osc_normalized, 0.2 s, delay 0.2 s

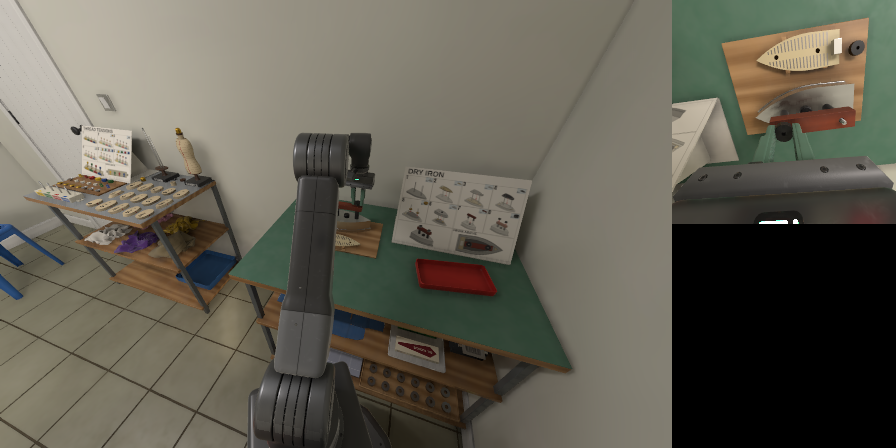R 632 -327 141, -1 0 -100, 59 81 -1, 23. Camera -84 -26 603, 77 -23 -60, -28 -96 0

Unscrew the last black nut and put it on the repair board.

[0.003, -0.006, 0.004, 0.001, 0.002, 0.005, 1.00]
